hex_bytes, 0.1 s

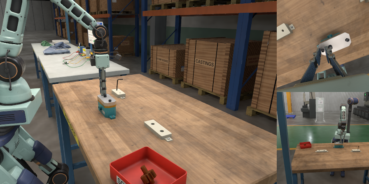R -175 331 1024, 0 100 0, 30 0 -95, 19. Base. Camera 431, 0 31 95, 100 0 0

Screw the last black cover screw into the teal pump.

7FA7FE8007FF805541DCE800800800
